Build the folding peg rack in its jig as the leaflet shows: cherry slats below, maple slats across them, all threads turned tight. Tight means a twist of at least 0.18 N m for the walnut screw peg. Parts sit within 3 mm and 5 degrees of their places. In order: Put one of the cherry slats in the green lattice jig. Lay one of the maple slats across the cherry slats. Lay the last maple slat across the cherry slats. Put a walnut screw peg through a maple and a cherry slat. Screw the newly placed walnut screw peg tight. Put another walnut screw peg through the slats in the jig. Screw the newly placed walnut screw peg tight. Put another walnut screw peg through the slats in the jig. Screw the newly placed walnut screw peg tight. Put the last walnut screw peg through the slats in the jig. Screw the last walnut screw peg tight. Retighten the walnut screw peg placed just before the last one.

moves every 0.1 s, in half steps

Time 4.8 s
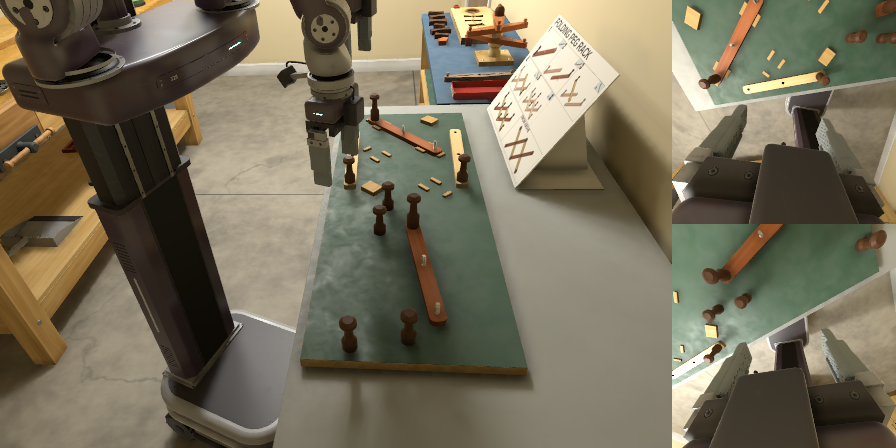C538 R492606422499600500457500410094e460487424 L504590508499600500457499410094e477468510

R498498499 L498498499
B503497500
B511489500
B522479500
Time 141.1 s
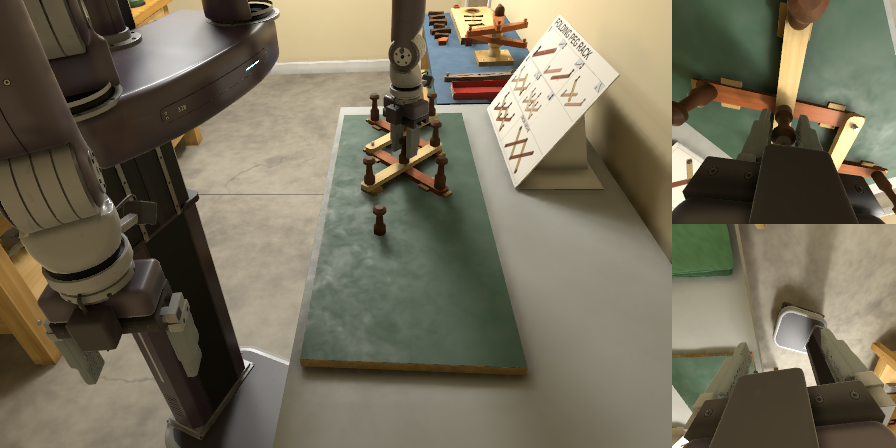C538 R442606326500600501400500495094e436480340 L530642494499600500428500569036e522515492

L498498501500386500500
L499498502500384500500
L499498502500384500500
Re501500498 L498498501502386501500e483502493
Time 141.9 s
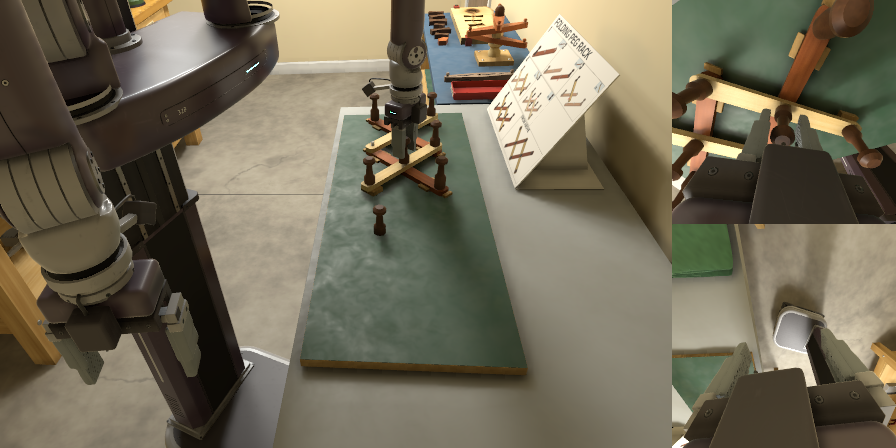C538 R442606326500600501400500495094e436480340 L530642494499600500445499416036e521515492

L499500502500388500500
L498498501500386500500
L498498501500384500500
L498498499500386500500
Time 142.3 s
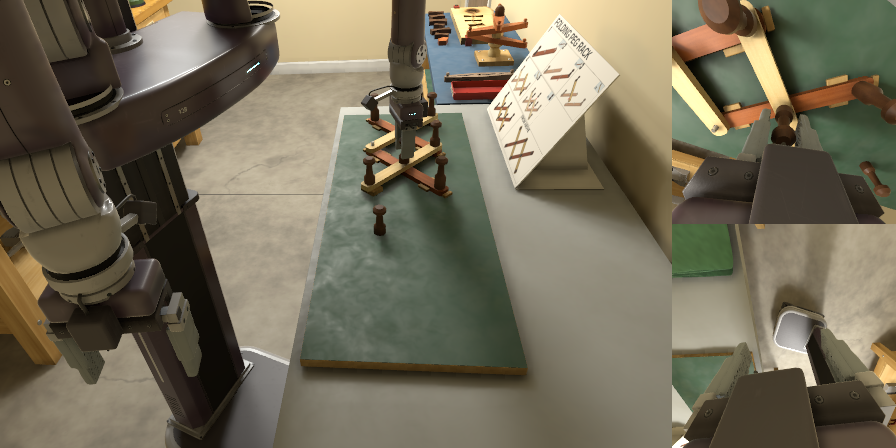C538 R442606326500600501400500495094e436480340 L530642494499600500530500405036e522515492

L498498499500386500500
L498498501500386500500
L498498501500386500500
L498498499500386500500
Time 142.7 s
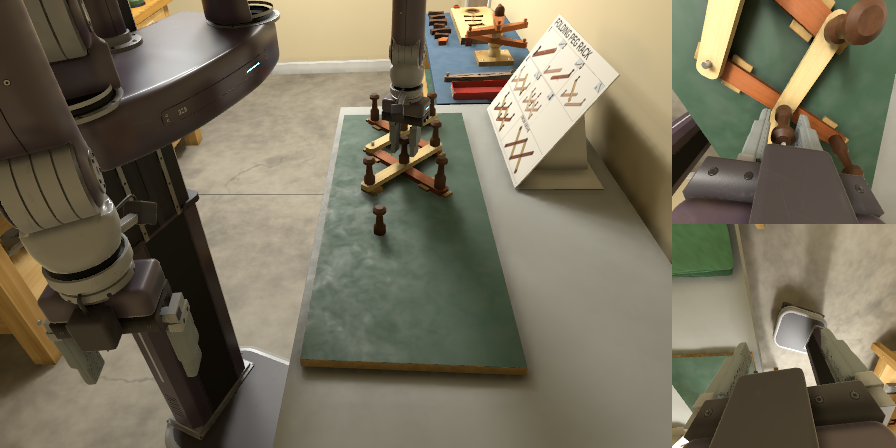C538 R442606326500600501400500495094e436480340 L530642494499600500593501462036e522515492

L498498499501386498500
L498498501501386498500
L498498501500386500500
L498498499500386500500
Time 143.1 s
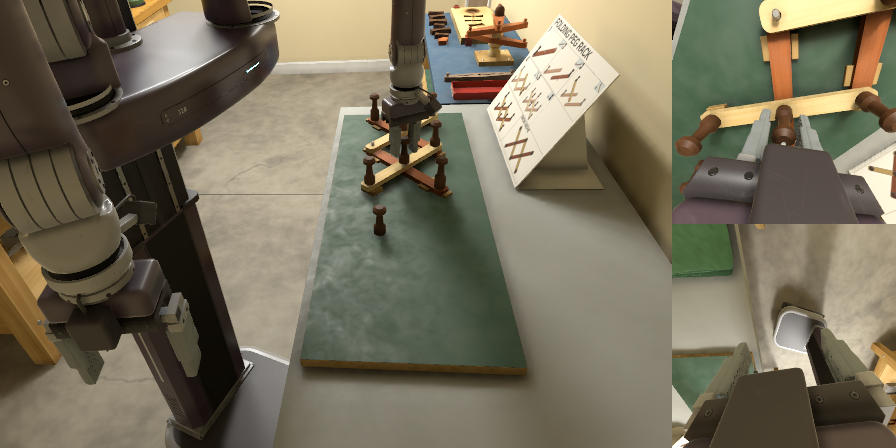C538 R442606326500600501400500495094e436480340 L530642494499600500588501548036e522515492

L500500500501386498500
L498500501501386498500
L499498502500386500500
L498496499500390500500
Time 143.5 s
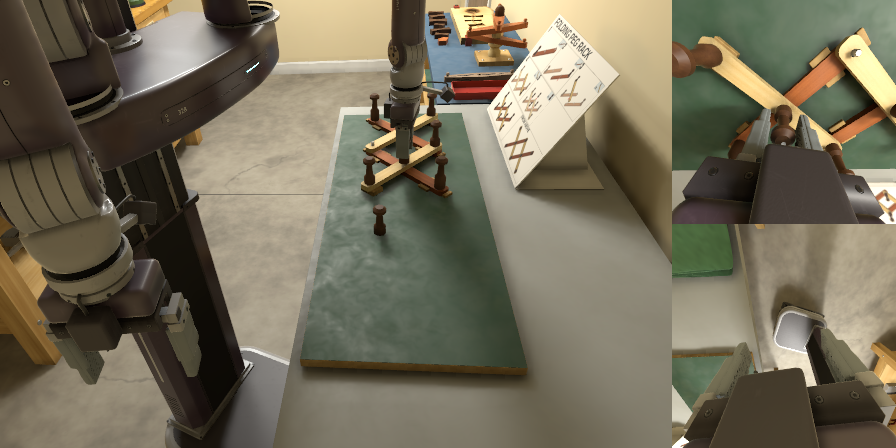C538 R442606326500600501400500495094e436480340 L530642494499600500519500598036e522515492

L498498499500430500500
L499498502500476500500
L498498501
hold
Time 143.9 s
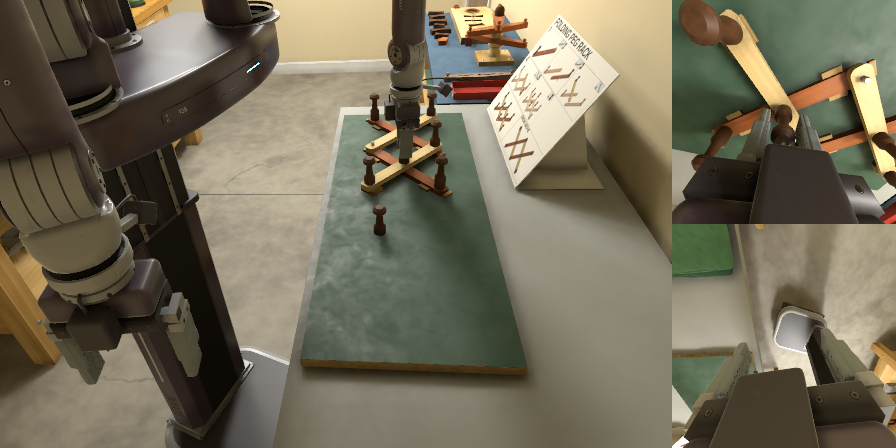C538 R442606326500600501400500495094e436480340 L530642494499600500497500600036e522515492

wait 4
L498500501
hold
hold
hold
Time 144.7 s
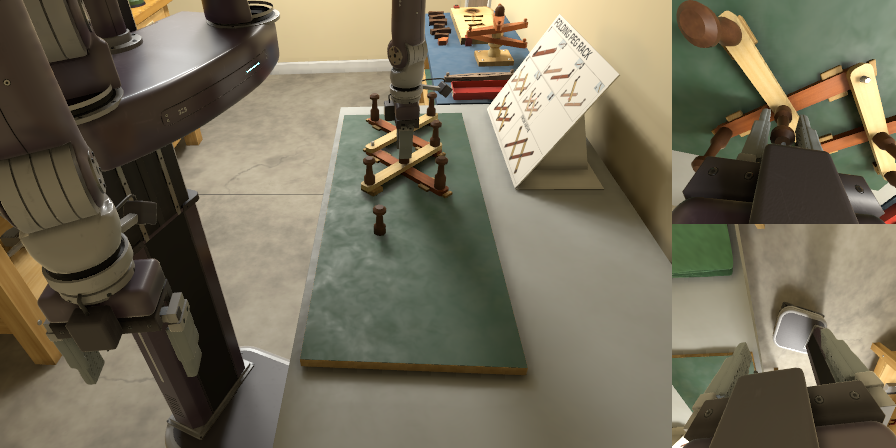C538 R442606326500600501400500495094e436480340 L529642494499600500498500600036e522515492

L498498499501548498464
L498498499500598500500
L498498501500614500500
L498498501498616499500
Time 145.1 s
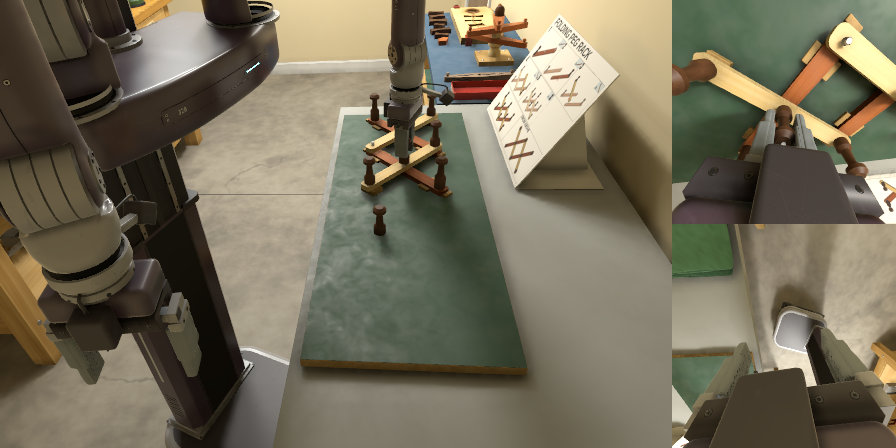C538 R442606326500600501400500495094e436480340 L530643494499600500554500584025e521515492

L498498501500616500500
L496498501500614500500
L496498501500614500500
L496498499500614500500
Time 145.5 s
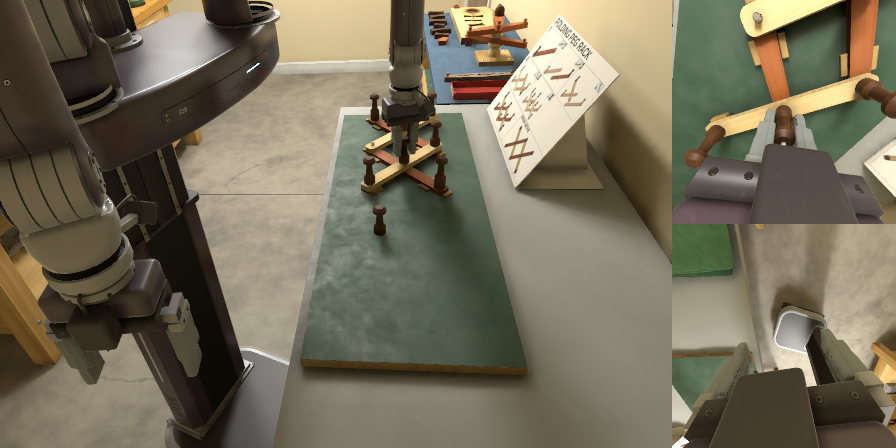C538 R442606326500600501400500495094e436480340 L530643494500600500599500512025e521515492

L496498499500616500500
L496498501499616502500
L496498501499614502500
L496498501500614500500
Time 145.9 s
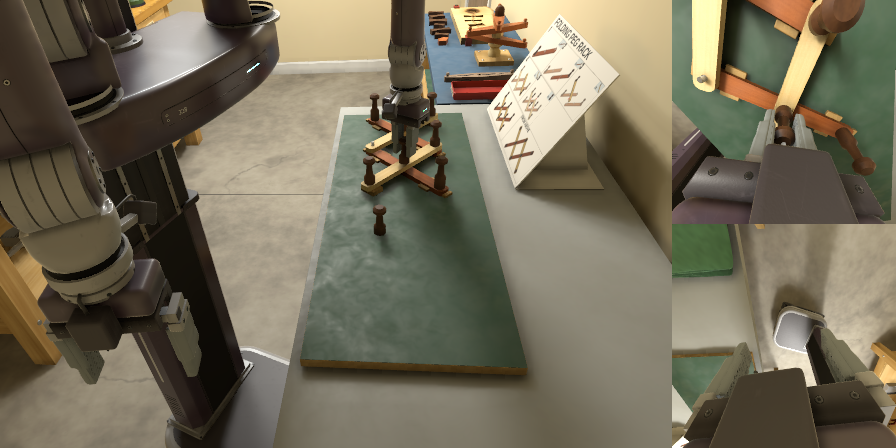C538 R442606326500600501400500495094e436480340 L530643494499600500572500430025e521515492

L496498501500614500500
L496498501500614500500
L496498501500614500500
L496498501502614501500
